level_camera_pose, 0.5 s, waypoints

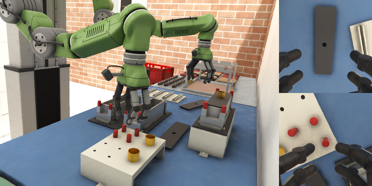R -8 225 555, 0 100 0, -59 0 81, 29, tips 18 -23 146, 18 23 146, -18 22 146, -18 -22 146. L 306 183 1004, 0 100 0, -69 0 72, 71, tips 19 44 146, 18 -44 147, -18 -43 147, -18 44 146. Base. Camera 325, 2 27 96, 100 -8 0
R498556389500600500441500581029t500500500i500500500m500500500r500500500 L577546501500600500431500572071t500500500i500500500m500500500r500500500 B500500500

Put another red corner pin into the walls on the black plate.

R498560389500600500441500581013t500510500i500490500m500490500r500511500 L577546501500600500431500572072t500501500
